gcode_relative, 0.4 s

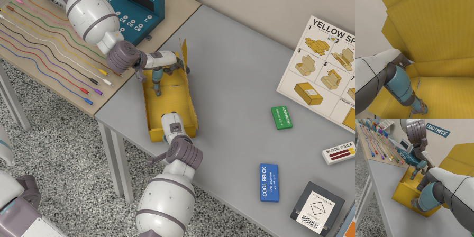R 633 -95 51, 9 31 -95, 25 91 32, 0, tips 21 53 152, 23 81 154, 9 56 79. L 732 121 34, 25 -14 -96, -94 -26 -20, 80, tips 22 12 151, 22 -123 154, 8 -54 93. Base. Camera 326 -899 1483, 21 50 -84, 92 -39 0

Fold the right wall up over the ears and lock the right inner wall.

T1 G91 G1 X0.3 Y1.2 Z-2.6 A-4.5 B1.2 C-0.2 S0.0
T2 G91 G1 X0.0 Y0.0 Z0.0 A0.0 B0.0 C0.0 S65.1
